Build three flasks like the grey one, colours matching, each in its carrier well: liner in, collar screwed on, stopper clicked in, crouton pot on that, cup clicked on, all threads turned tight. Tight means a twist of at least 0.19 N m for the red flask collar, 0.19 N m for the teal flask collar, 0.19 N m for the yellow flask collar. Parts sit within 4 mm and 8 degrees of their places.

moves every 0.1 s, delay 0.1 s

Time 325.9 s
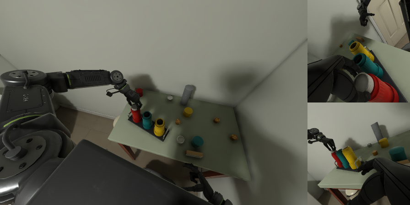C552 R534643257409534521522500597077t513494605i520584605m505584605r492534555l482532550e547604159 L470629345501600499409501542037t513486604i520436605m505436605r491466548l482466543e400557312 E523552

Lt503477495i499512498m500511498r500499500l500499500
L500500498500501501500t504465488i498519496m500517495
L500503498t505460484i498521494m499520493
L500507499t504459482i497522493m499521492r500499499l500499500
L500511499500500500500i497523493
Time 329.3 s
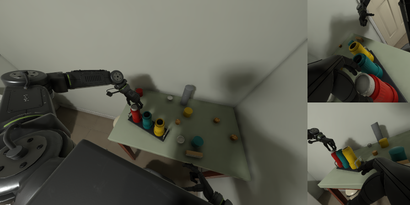C552 R534643257409534521522500597077t513494605i520584605m505584605r492534555l482532550e547604159 L470629345500600499410501543058t513496604i520425605m505426605r492466553l482467549e400558312 E523552

L532467481500502500500r500500502e505489506
L546473473
L556482468500502500500
L561493465500502500500
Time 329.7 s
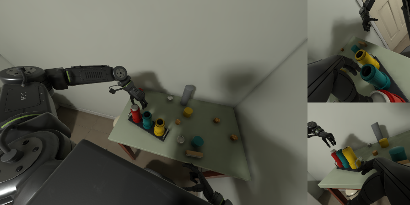C552 R534643257409534521522500597077t513494605i520584605m505584605r492534555l482532550e547604159 L480619340500600499410501544058t513496604i520425605m505426605r492466555l482467550e401555313 E523552

L564501464500503500500e535500527
L564506463e540501528
L565509463500503499500e547502529
L565510462e553503528
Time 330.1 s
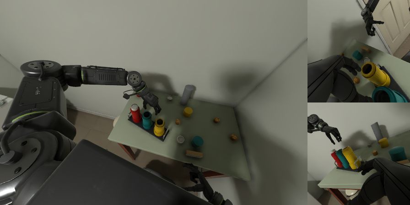C552 R534643257409534521522500597077t513494605i520584605m505584605r492534555l482532550e547604159 L499619329499600499411500547058t513496604i520425605m505426605r492466555l482467550e411555320 E523552

L565510462501503499500
L564512462
L563515463501502499500
L561523465501502499500e566512515
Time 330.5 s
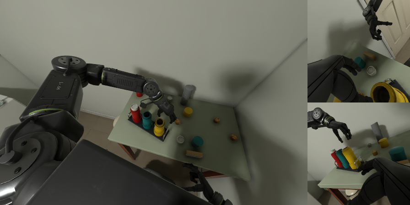C552 R534643257409534521522500597077t513494605i520584605m505584605r492534555l482532550e547604159 L518622318499600500413500549058t513496604i520425605m505426605r492466555l482467550e427556329 E523552

L558531467500502499500e565515511
L551542470500502499500
L543551475500502499500
L531559481
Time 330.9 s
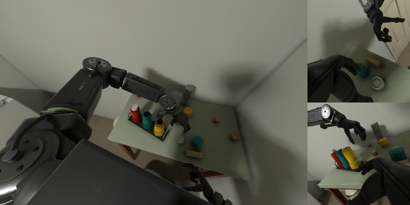C552 R534643257409534521522500597077t513494605i520584605m505584605r492534555l482532550e546604159 L535632309499600499414500551058t513496604i520425605m505426605r492466555l482467550e446559333 E523552

L521562487
L511556492
L504546496e515527491
L501530499501500500500e508516494
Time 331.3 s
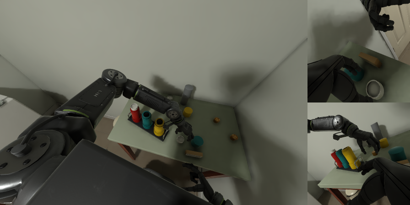C552 R534643257409534521522500597077t513494605i520584605m505584605r492534555l482532550e546604159 L542649305500600499414500552058t513496604i520425605m505426605r492466555l482467550e458571331 E523552

hold
hold
hold
L499500499
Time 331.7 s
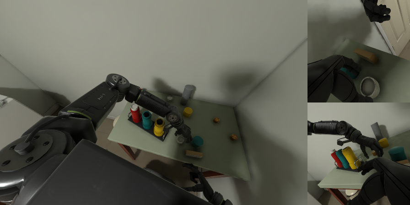C552 R534643257408534521522500597077t513494605i520584605m505584605r492534555l482532550e546604159 L542655305500600500414500552058t513496604i520425605m505426605r492466555l482467550e460575329 E523552

hold
hold
L499507500
L499514500t500496500i500503500m500503500
L499519499t500494500i500505500m500505500
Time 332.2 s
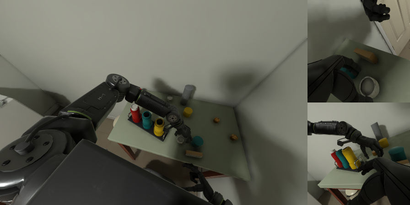C552 R534643257408534521522500597077t513494605i520584605m505584605r492534555l482532550e547604159 L542656305500600500414500552058t513496604i520425605m505426605r492466555l482467550e460575329 E523552

L499520499t500494500i500505500
L499515499t500495500i500505500m501505500
L499509499500501500500t500495500i500505500m501505500
Li500505500m500505500
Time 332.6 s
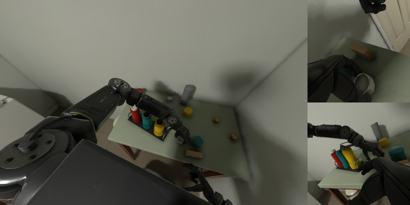C552 R534643257409534521522500597077t513494605i520584605m505584605r492534555l482532550e546604159 L542662305500600500414500552045t513489604i520432605m505432605r492466555l482467550e461579328 E523552

Lt500496500i500505500m500505500
Lt500501500i500502500m500501500
Lt500494500i500502500m500502500
Lt501486498i499505499m500505498r500500498l500500498
Lt501480497i499508499m500508498l501500498
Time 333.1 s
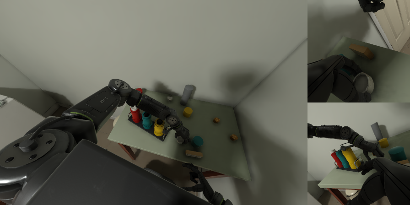C552 R534643257408534521522500597077t513494605i520584605m505584605r492534555l482532550e547604159 L542662305500600500415500553040t513488605i520435605m505435606r492466555l482467550e461580327 E523552

Lt501482497r500500498
Lt501481496i499510498m500510497r500500498l501499498
Lt501482496r500500498
Lr500500498l500500498
Lm499510498r500500498l500500498
L498500500
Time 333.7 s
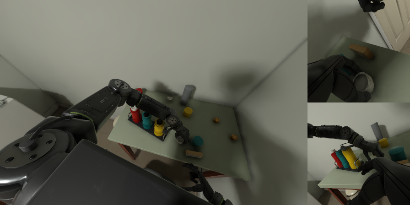C552 R534643257408534521522500597077t513494605i520584605m505584605r492534555l482532550e546604159 L542662305499600500415500553038t513486604i520436605m506436605r492466551l482466546e461580327 E523552

Li499509499m500509498r500500498l500500498
hold
hold
Lr500499498l500499499
hold
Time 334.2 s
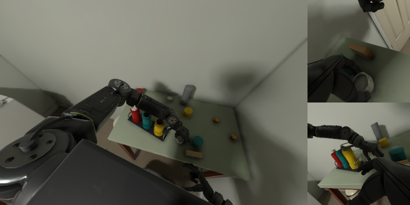C552 R534643257408534521522500597077t513494605i520584605m505584605r492534555l482532550e547604159 L542662305500600500415500553038t513486604i520436605m505436605r492466548l482466544e460580327 E523552

hold
L499489499
L499475499
L497456500r499499499l500499499e491470511
L494440502500501500500e487461513
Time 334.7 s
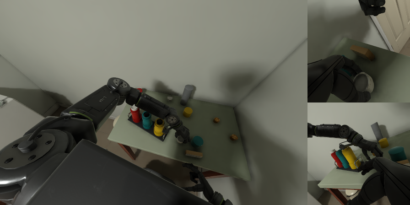C552 R534643257408534521522500597077t513494605i520584605m505584605r492534555l482532550e546604159 L541659305499600500415500552038t513486604i520436605m505436605r492465547l482465543e460579328 E523552

L487432505500502500500e477456513
L479429508500504500500e468455511
L469433512500505500500
L459439517500507500500
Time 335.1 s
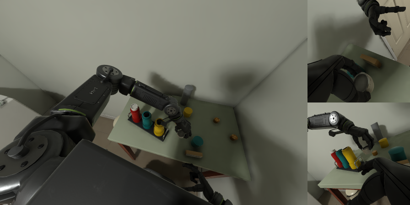C552 R534643257408534521522500597077t513494605i520584605m505584605r492534555l482532550e546604159 L538639307500600500416500554038t513486604i520436605m505436605r491464547l481464542e454567332 E523552

L448449521500509500500
L441460524499511500500
L438472526499511500500e441489487
L440483525499511500500
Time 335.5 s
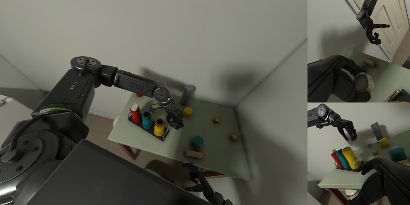C552 R534643257408534521522500597077t513494605i520584605m505584605r492534555l482532550e547604159 L523624313500600501421500561038t513486604i520436605m505436605r491464547l481464542e438558332 E523552

L453496520
L468507513500506501500
L483510506
L492507502500502501500
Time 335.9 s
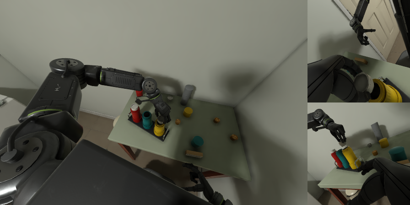C552 R534643257409534521522500597077t513494605i520584605m505584605r492534555l482532550e547604159 L510622319501600500426500567038t513486604i520436605m505436605r491464547l481464542e425557328 E523552

L497503500
R500500499
hold
hold
L501502499
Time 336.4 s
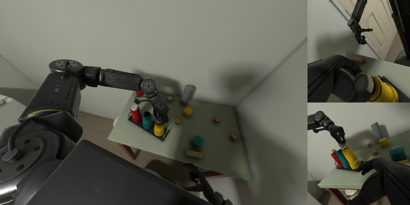C552 R534643257409534521522500597077t513494605i520584605m505584605r492534555l482532550e547604159 L508624320500600500427500569038t513486604i520436605m505436605r491464547l481464542e424558327 E523552

L502506500499500501500
L502509500
L502510500
L501510499
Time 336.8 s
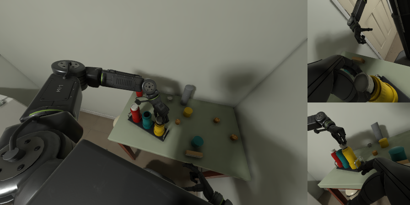C552 R534643257409534521522500597077t513494605i520584605m505584605r492534555l482532550e547604159 L508625320499600499427500569038t513486604i520436605m505436605r491464547l481464542e425559327 E523552

L500510499
hold
hold
L500501499
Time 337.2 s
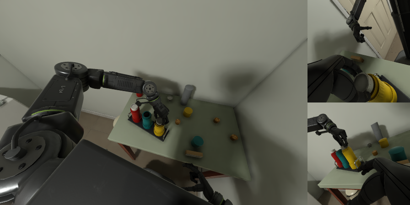C552 R534643257409534521522500597077t513494605i520584605m505584605r492534555l482532550e547604159 L509628320499600499427500569038t513486604i520436605m505436605r491464547l481464542e425560328 E523552

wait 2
Lt501477495i499512498m500511497r500499501
L500500499t502465488i498518496m499517495l501501501
L500503499t503460484i498521494m499520493
L500507499t504459483i498522494m499521492
L500511499r500500499
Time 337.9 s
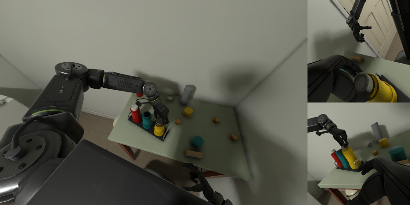C552 R534643257409534521522500597077t513494605i520584605m505584605r492534555l482532550e547604159 L509629320499600499427500569036t512485604i520436605m505436605r491464548l482465543e426561328 E523552

L499514499l500499499
hold
hold
L500507500
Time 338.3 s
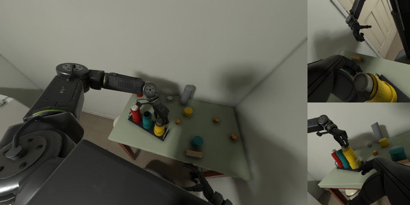C552 R534643257409534521522500597077t513494605i520584605m505584605r492534555l482532550e547604160 L509630321499600499427500569036t512485604i521437605m504437604r491464547l482464542e426562328 E523552

L500501500e501496501
L499497500
L500493500
L500493499
